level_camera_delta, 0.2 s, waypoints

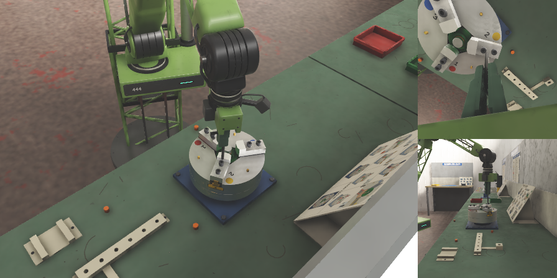R 46 621 585, 0 100 0, 19 0 -98, 5. Base. Camera 838, 2 72 70, 100 -2 0

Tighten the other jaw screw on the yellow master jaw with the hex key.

R500499501500457500495 B500500500
